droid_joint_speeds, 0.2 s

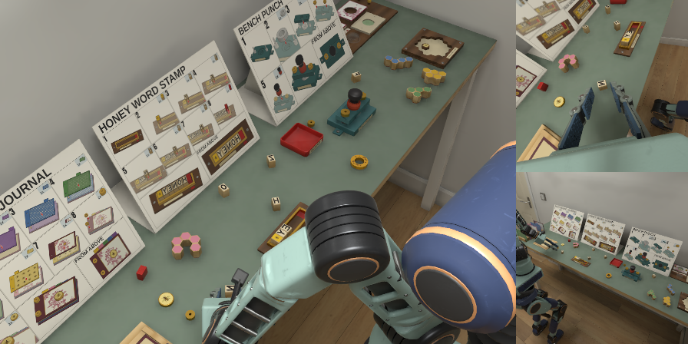R joints -63 23 -23 138 118 -45 150, 388 46 76, 44 -59 -68, -81 -59 -1, 40. Torso joints 336. Base. Camera -57 591 1175, 40 -57 -72, -82 -58 1

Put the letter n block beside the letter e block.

[0.18, 0.36, -0.15, -0.01, -0.41, 0.38, 0.31, 0.71, 0.000, 0.000, 0.000, 0.00]
